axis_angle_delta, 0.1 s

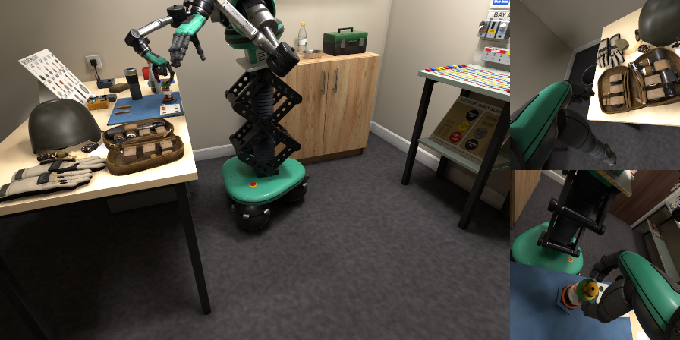R 461 -9 870, 1 -1 -100, -94 34 -1, 42, tips 15 18 124, 24 76 125, 7 76 125, -10 41 65, -22 40 59. L 346 478 1031, 0 1 -100, -85 -53 -1, 96, tips 15 12 123, 21 -106 124, 4 -106 125, -12 -107 122, -28 -104 102. Base. Camera 388 1541 1207, -19 -84 -51, -97 25 -5

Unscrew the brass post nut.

right position: -0.2 -0.1 0.2; rotation: 0.02 0.01 -1.00 29.0; gripper: 4.2; thumb: 0.0 0.0 0.0; index: 0.0 0.0 0.0; middle: 0.0 0.0 0.0; ring: 0.0 -0.1 0.1; little: 0.1 -0.1 0.1
left position: 0.0 0.0 0.0
base: 0.0 0.0 0.0
